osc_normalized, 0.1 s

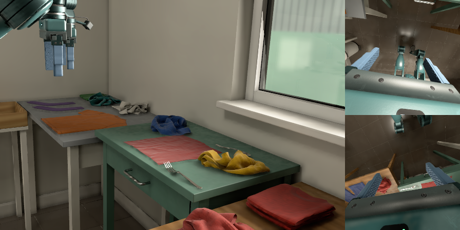R 323 -137 1173, 0 0 -100, 0 100 0, 110. L 421 189 1148, 0 0 -100, 0 -100 0, 110. Base. Camera 163 -1097 1291, 45 86 -24, 89 -46 4

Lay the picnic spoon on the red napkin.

[0.000, 0.000, 0.000, 0.000, 0.000, 0.000, -1.00, 0.000, 0.000, 0.000, 0.000, 0.000, 0.000, -1.00, 0.074, 0.006, 0.006]
